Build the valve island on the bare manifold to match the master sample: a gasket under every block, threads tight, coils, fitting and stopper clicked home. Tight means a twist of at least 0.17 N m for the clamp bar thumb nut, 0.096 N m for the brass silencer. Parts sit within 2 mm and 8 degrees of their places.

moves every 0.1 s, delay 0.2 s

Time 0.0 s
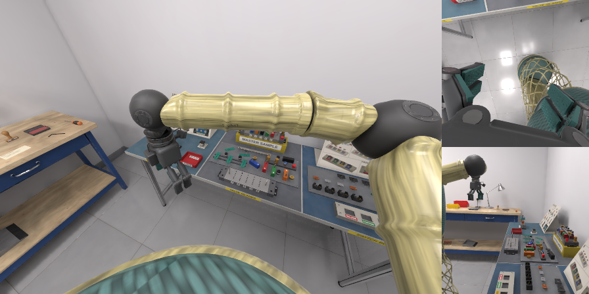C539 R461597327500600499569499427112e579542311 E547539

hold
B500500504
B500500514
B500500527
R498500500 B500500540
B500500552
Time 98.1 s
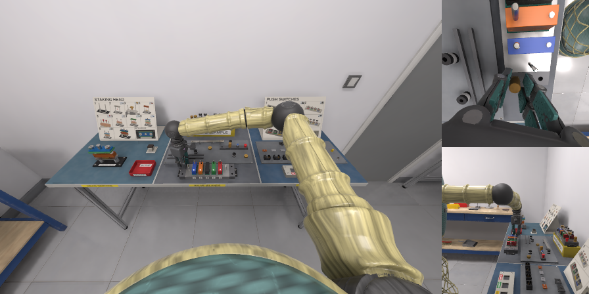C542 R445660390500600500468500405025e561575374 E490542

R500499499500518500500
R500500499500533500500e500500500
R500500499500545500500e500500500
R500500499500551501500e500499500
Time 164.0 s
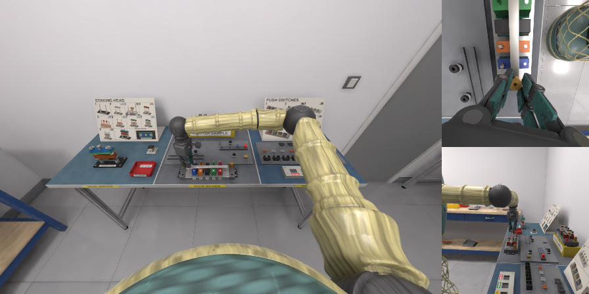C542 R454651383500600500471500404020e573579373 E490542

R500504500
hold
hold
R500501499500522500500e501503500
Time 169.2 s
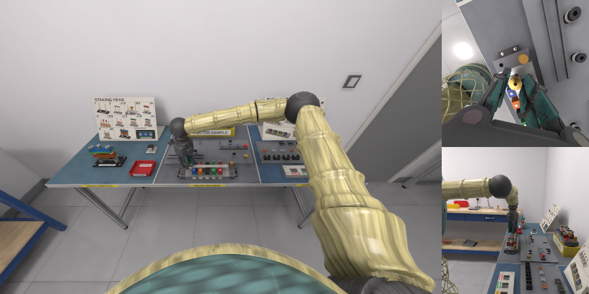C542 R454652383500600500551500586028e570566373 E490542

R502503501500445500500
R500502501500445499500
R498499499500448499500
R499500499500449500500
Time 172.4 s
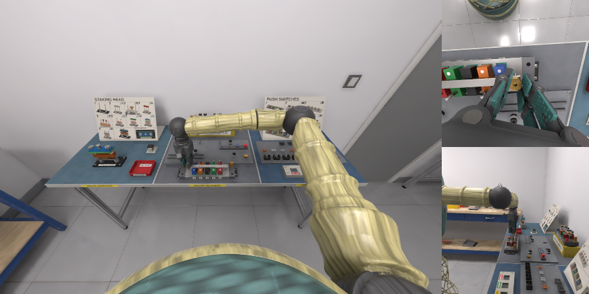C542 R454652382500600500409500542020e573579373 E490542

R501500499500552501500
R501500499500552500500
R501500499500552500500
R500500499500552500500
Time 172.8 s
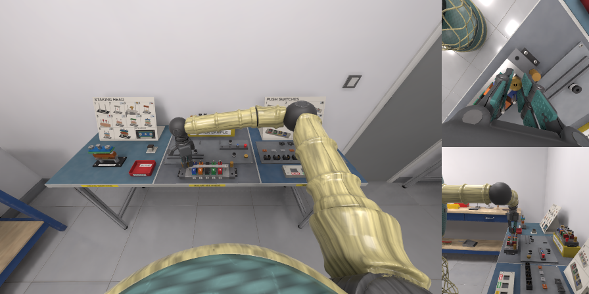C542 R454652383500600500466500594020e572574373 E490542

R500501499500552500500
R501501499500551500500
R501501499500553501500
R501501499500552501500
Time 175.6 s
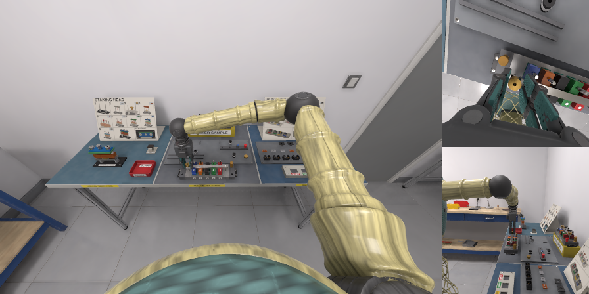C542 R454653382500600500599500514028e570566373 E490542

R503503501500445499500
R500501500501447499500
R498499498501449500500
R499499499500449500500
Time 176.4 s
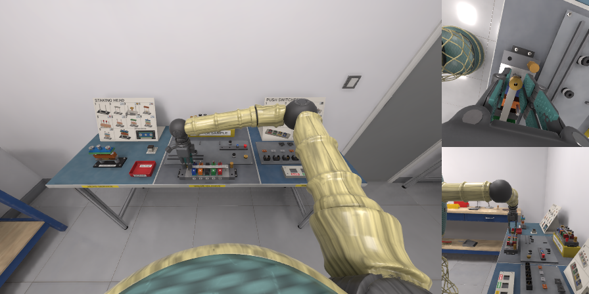C542 R454654382500600500490500600028e571572373 E490542

R500500500500449500500
R500500500500450499500
R500500500500450499500
R499499500500449500500e510551501
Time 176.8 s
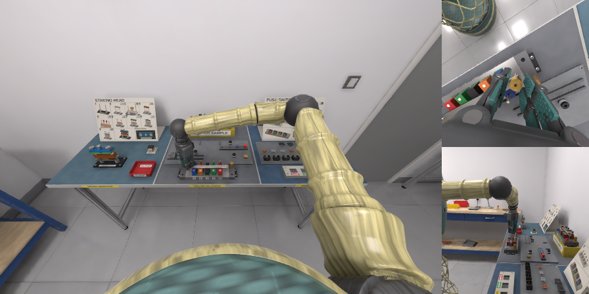C542 R454653382500600500430500572028e571568373 E490542

R500499500500449500500
R503502501500447499500
R500498501500448500500e502508500
R498500497500449499500e503512501
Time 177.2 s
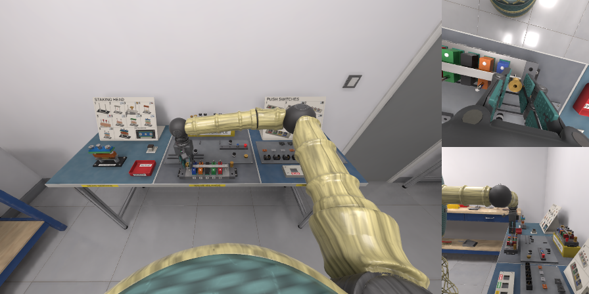C542 R454652382500600500400500494028e572577372 E490542

R500501499500449499500e501505500
R501501501500449500500e500499500
R500501500500449500500e500499500
R499499499500460500500
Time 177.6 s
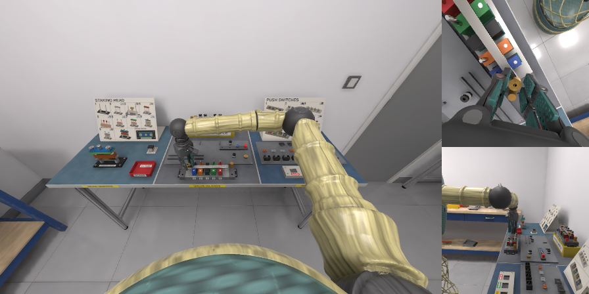C542 R454653382500600500432500427028e572580373 E490542

R499499499500481500500
R500500500500495500500
hold
hold
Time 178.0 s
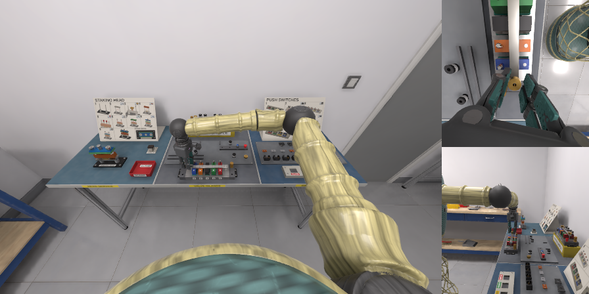C542 R454653382500600500472500404028e573579373 E490542

R500500500500508500485e501503500
R500500500500518500500
R500500500500533500500e500502501
R500500499500545500500e500502500
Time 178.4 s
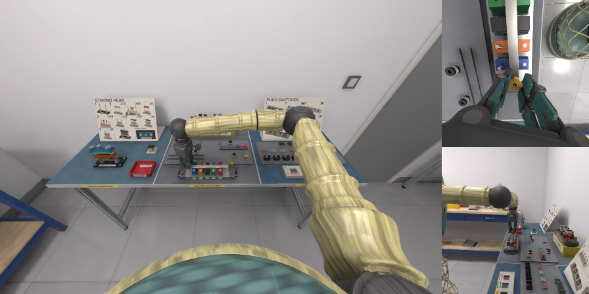C542 R454653382500600500468500405023e573579373 E490542

R500500499500551500500e499503500
R500500499500553500500e500503500
R500500499500552501490e500501500
R500500499500551501500e500501500
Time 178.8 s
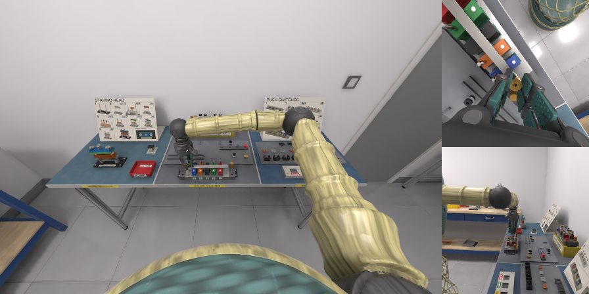C542 R454653382500600500414500449020e573580373 E490542

R500500499500552501500
R500500499500552501500
R500500499500552500500
R500500499500552500500
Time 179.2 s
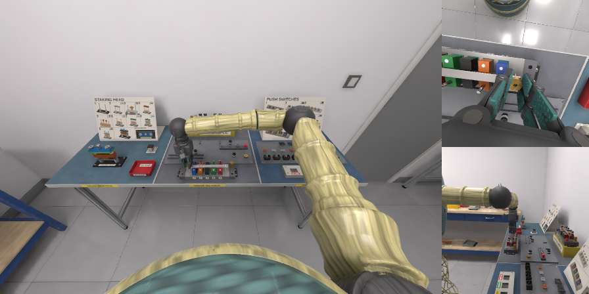C542 R454652382500600500403500524020e573579373 E490542

R501500499500552501500
R501500499500552501500
R501500499500552500500
R501500499500552500500
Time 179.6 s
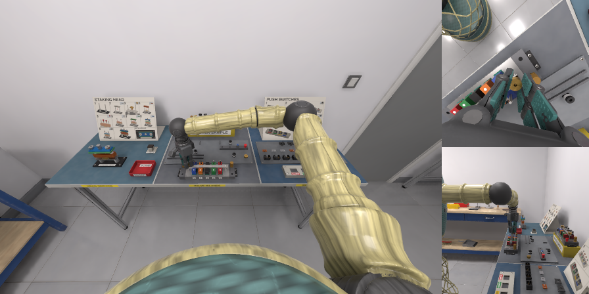C542 R454652383500600500448500586020e572574373 E490542

R501500499500553500500
R501500499500552500500
R501500499500552501500
R501500499500552501500
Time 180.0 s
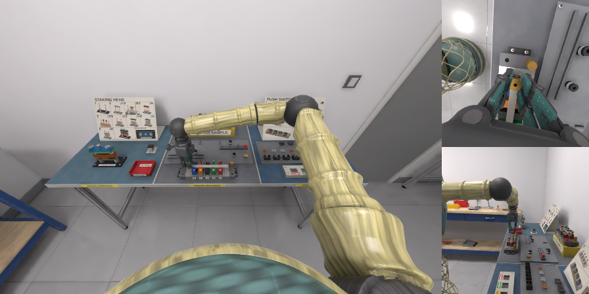C542 R454652383500600500524500597020e571569373 E490542

R501500499499552500500
R500500499499551500500
R500500499500552500500
R500500499500553500500e514572504
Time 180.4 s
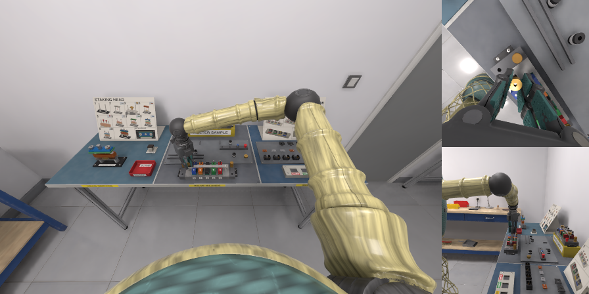C542 R454653383500600500585500553020e570563372 E490542

R501500499500552501500e520599503
R501500499499560502500e515579500
R501501499499561503500e508536498
R500501499500556501500e502510499
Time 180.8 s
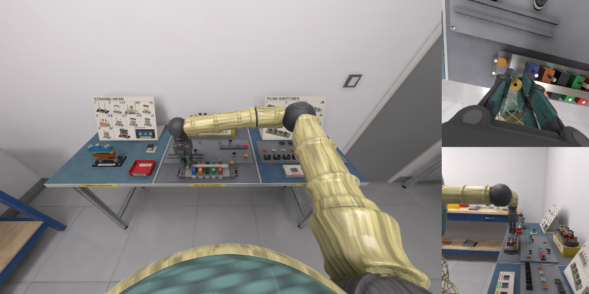C542 R454650382501600501599499483020e572574373 E490542

R500501499500552500500e500504500
R500501499500552501500e500504500
R501501499500542501510e500503500
R501501499500522501508
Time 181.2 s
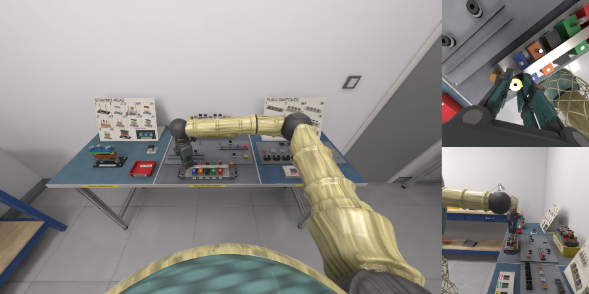C542 R454653383501600500554500416020e573586373 E490542

hold
R500499500500501500500
R499499500500490500500e498500500
R499499500500470500500e498499500
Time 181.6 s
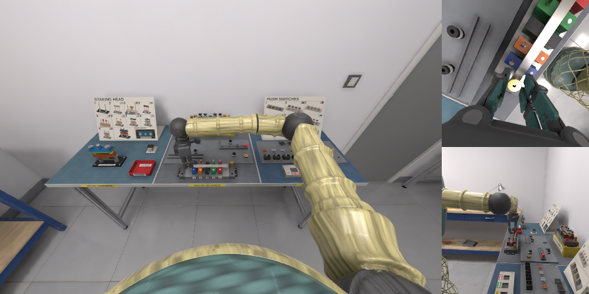C542 R454652382500600500527500404028e574586373 E490542

R499500500500455499500e500499500
R500501499500449499500
R500500500500449500500e501496500
R500499500500450500500e500498500
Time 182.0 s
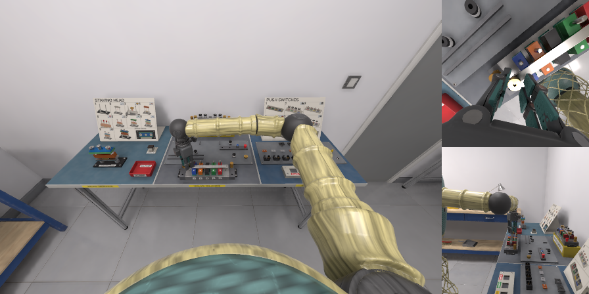C542 R454653383500600500561500420028e573587373 E490542

R500500500500449499500e500499500
R500500500500449499500e500498500
R500500499500449499500e501498500
R500500500500449500500
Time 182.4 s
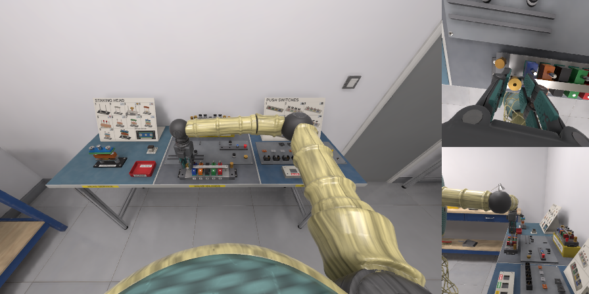C542 R454654382500600500600500495028e573586373 E490542

R500499500500448500500e501497500
R499499500500449500500e500500500
R499501499500450499500e500499500
R499500500500450499500e499496501
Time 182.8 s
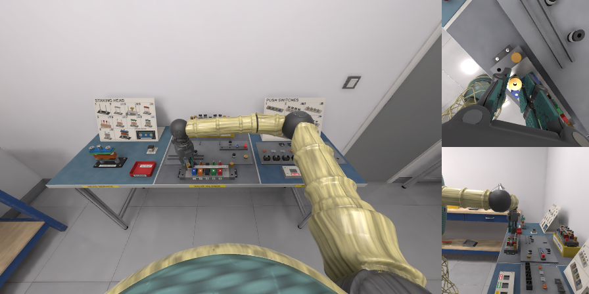C542 R454654383500600500581500558028e573584373 E490542

R500499500500449500500e501497500
R500500500500449500500e501497500
R500498501501449500500e500496500
R500501499501449499500e500501500
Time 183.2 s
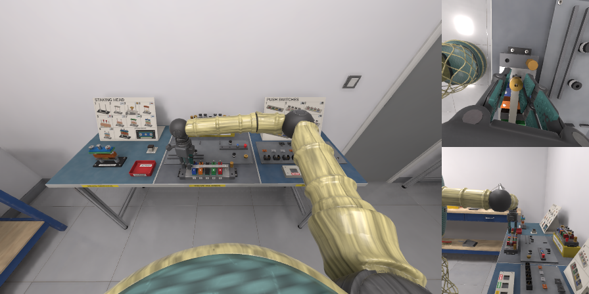C542 R454654382500600500509500600028e573584373 E490542

R500499500500450499500
R500500499500449499500e500498500
R500499500500449500500e500499500
R500500500500449500500e500499500
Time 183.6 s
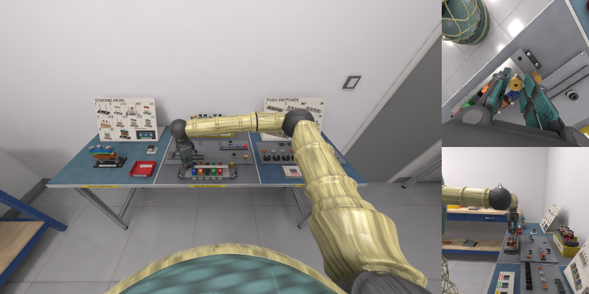C542 R454654382500600500446500584028e573582373 E490542

R500500500500449499500e501499500
R499499500500449499500e499497501
R499500499500449500500e499498500
R500500499500449500500e501498501
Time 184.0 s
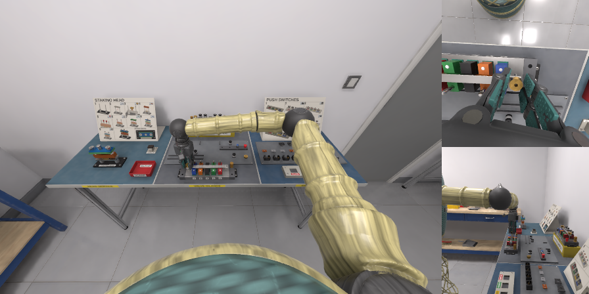C542 R454653382500600500403500523028e573581373 E490542

R500499500500449500500e500498500
R500500500500449499500e500499501
R500501500500449499500e499499500
R500500500500449500500e500499500
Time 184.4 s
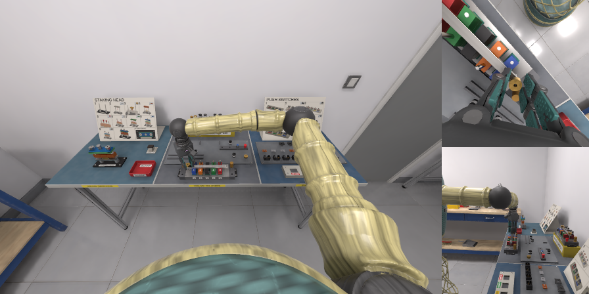C542 R454653382500600500419500441028e573580373 E490542

R500500500500460500500
R500500500500481500500
hold
hold
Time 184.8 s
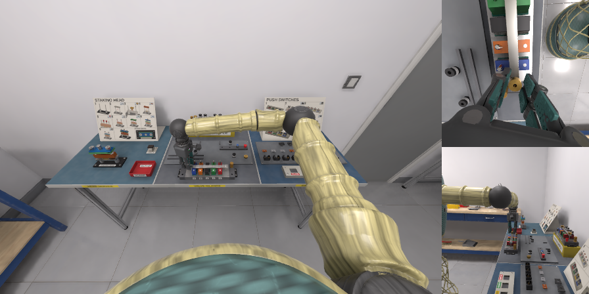C542 R454653383500600500471500404028e573579373 E490542

hold
R500499499500508500485e500502501
R500500499500518500500
R500500500500532500500e501503501
R500500499500545500500e500504500
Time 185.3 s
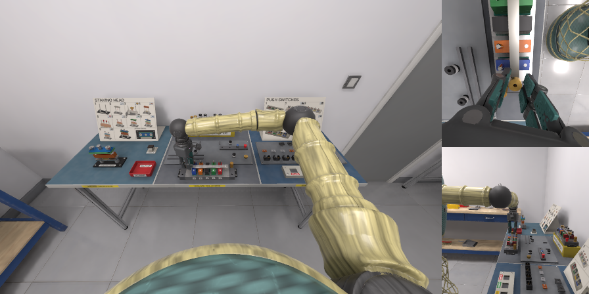C542 R454653383500600500470500404028e573579373 E490542

R500500499500551500500e500503500
R500500499500552501500e499502500
R500500499500552501490e500501500
R500500499500552501500e500501500
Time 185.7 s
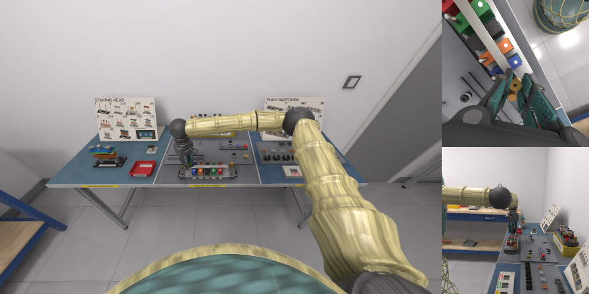C542 R454653382500600500426500433020e573580373 E490542

R500501500500553501500
R500501500500552501500
R500501499500552501500
R500501499500552500500
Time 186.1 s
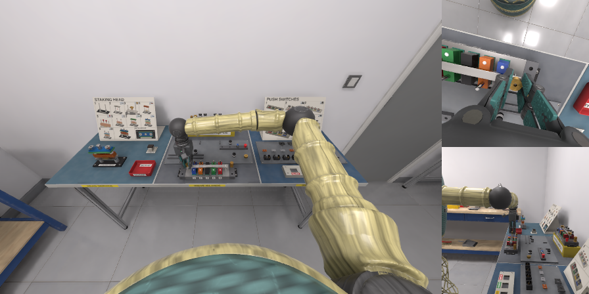C542 R454652382500600500401500515020e573579373 E490542

R501501499500552500500
R501501499500552501500
R501501499500552501500
R501501499500553501500
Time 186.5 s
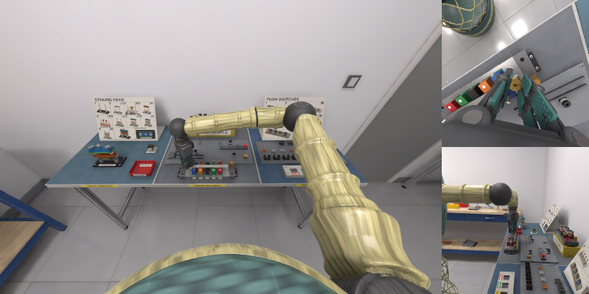C542 R454653383500600500440500580020e572574373 E490542

R501501499500553500500
R501501499499552500500
R500501499499552500500
R500501499500552500500
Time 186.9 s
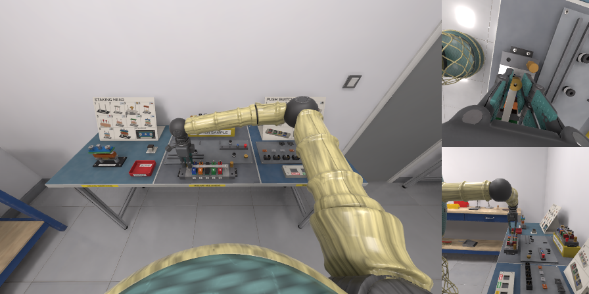C542 R454653383500600500504500600020e571569373 E490542

R501501499500552500500
R501501499500552500500e509544502
R501501499500552500500
R501501499499555502500
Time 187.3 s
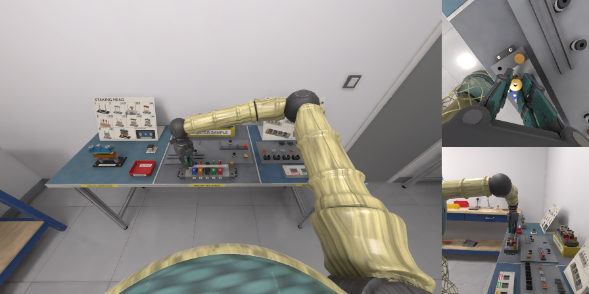C542 R454653383500600500580500560020e570563372 E490542

R500501499499554501500
R500501499500552500500
R500501499500552500500
R501501499500552501500
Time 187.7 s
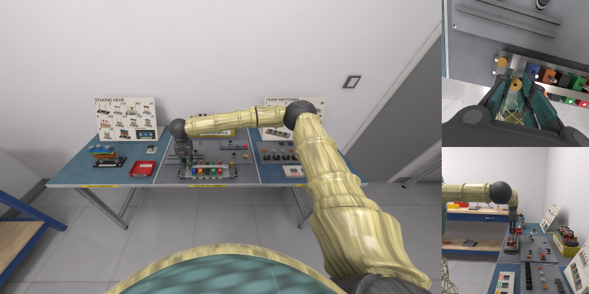C542 R454653383500600500599500487020e572573373 E490542

R501501499500552501500
R501501499500552500500
R500501499500543500510
R500501499500522500508
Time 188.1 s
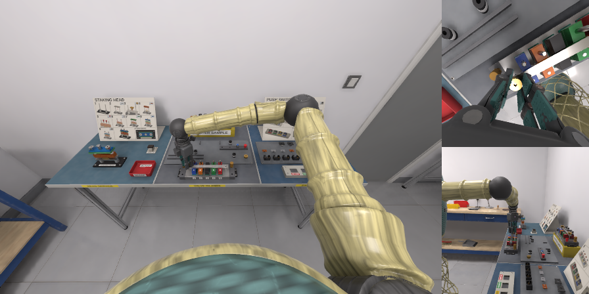C542 R454653383500600500569500427020e571568373 E490542

R501501499500506500500e511557502
R500499500
R502502502500490500500
R500501501500469500500
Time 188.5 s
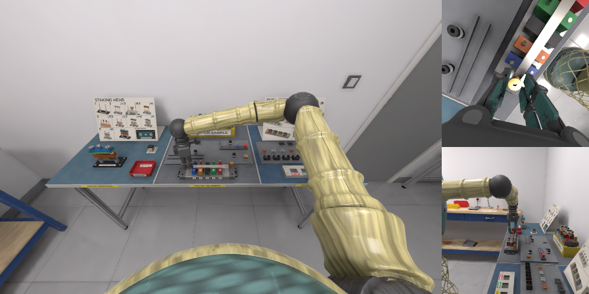C542 R454653382500600500527500404028e571571373 E490542

R499499499500454499500
R499499499500449499500
R500500500500448500500
R500500500500448500500
